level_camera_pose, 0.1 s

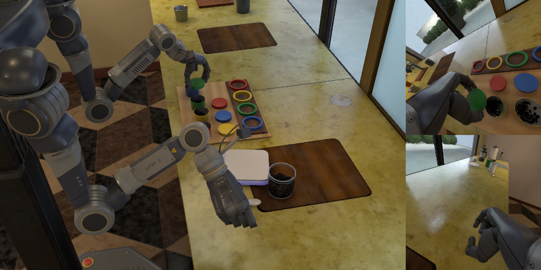R 76 788 650, 40 91 11, 24 1 -97, 12, tips 17 28 106, 18 66 108, 6 43 75, -10 40 66, -21 39 59. L -57 791 1263, 1 100 0, -74 0 -67, 51, tips 15 -12 124, 24 -77 126, 6 -78 125, -10 -42 56, -22 -42 51. Base. Camera 887, -3 63 77, 100 5 0
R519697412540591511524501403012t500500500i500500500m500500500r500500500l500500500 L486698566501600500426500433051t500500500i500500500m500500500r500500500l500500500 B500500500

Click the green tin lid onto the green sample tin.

Ri500499500l501500500 L486700561501600500426500433036t501485499i499508499m500508498
